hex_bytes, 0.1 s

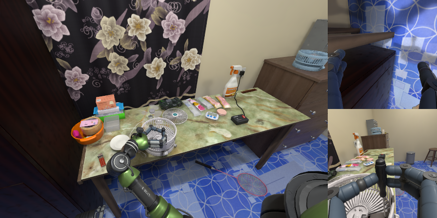R 5 474 445, 91 0 42, 42 1 -91, 9, tips 0 -14 128, 12 13 130, -12 12 130. L -317 916 215, -14 86 48, 23 50 -83, 126, tips 0 75 145, 12 -74 147, -12 -74 147. Camera 1355, 0 61 80, 100 0 0

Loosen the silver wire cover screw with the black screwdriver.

7FE7FC8069487EA80CFFF800800800800800800800800800800800800800800800000800800800800800800800800800
